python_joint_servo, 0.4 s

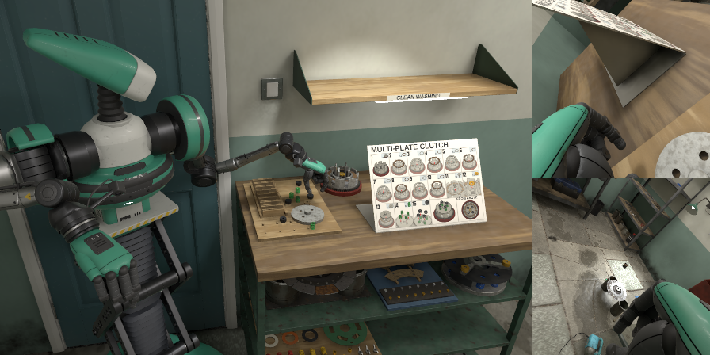R joints 112 71 -98 124 69 -63 48, 485 -202 278, 13 2 -99, 97 21 13, 5, tips 15 32 125, 16 61 126, 7 43 74, -10 40 66, -21 39 59. L joints -28 19 63 123 25 -80 17, 196 632 90, -3 8 -100, -55 -84 -5, 18, tips 15 -24 124, 15 -70 125, 6 -43 74, -10 -40 66, -21 -39 60. Torso joints 315. Base. Camera 1076 -389 801, -67 59 -44, 66 75 0
right.servo_j([1.959, 1.240, -1.703, 2.173, 1.204, -1.094, 0.832])
right.gripper.move(0.005)
right.move_thumb(0.015, 0.032, 0.125)
right.move_index(0.016, 0.061, 0.126)
right.move_middle(0.007, 0.043, 0.074)
right.move_ring(-0.010, 0.040, 0.066)
right.move_little(-0.021, 0.039, 0.059)
left.servo_j([-0.485, 0.334, 1.101, 2.143, 0.438, -1.393, 0.290])
left.gripper.move(0.018)
left.move_thumb(0.015, -0.024, 0.124)
left.move_index(0.015, -0.070, 0.125)
left.move_middle(0.006, -0.043, 0.074)
left.move_ring(-0.010, -0.040, 0.066)
left.move_little(-0.021, -0.039, 0.060)
torso.move(0.315)
base.move(0.000, 0.000, 0.000)

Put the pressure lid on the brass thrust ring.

right.servo_j([1.959, 1.239, -1.703, 2.173, 1.204, -1.094, 0.833])
right.move_thumb(0.015, 0.033, 0.125)
right.move_middle(0.006, 0.043, 0.074)
left.servo_j([-0.474, 0.248, 1.001, 2.269, 0.394, -1.468, 0.382])
